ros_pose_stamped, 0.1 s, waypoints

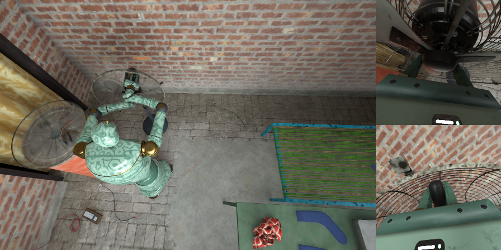R 680 -60 1287, 99 -12 1, -10 -90 -43, 28. L 643 69 1024, 73 35 -59, 7 -89 -45, 72. Base. Camera -260 -539 2359, 40 3 -91, -1 -100 -4
right_pose: {position: {x: 0.6795, y: -0.0599, z: 1.2874}, orientation: {x: -0.674, y: 0.197, z: -0.702, w: 0.116}}
right_gripper: {position: 0.0280}
left_pose: {position: {x: 0.6434, y: 0.0690, z: 1.0243}, orientation: {x: -0.889, y: 0.061, z: -0.395, w: 0.224}}
left_gripper: {position: 0.0722}
base: {forward: 0.0000, left: 0.0000, turn_left: 0.000}

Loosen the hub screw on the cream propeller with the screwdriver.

right_pose: {position: {x: 0.6795, y: -0.0594, z: 1.2844}, orientation: {x: -0.681, y: 0.227, z: -0.692, w: 0.083}}
right_gripper: {position: 0.0003}
left_pose: {position: {x: 0.6435, y: 0.0694, z: 1.0240}, orientation: {x: -0.889, y: 0.063, z: -0.396, w: 0.222}}
left_gripper: {position: 0.0642}
